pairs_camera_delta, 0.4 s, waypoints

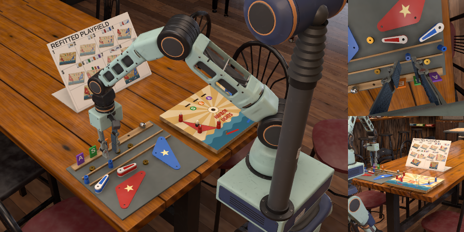R -221 115 1594, 1 79 62, -69 45 -56, 30. Base. Camera 1154, 0 -79 -61

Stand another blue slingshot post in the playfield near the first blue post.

position x=-4 y=+18 z=+9 rotation rx=+0.0 ry=-0.2 rz=+0.2 | base forward=+0 left=+0 turn_left=+0.0
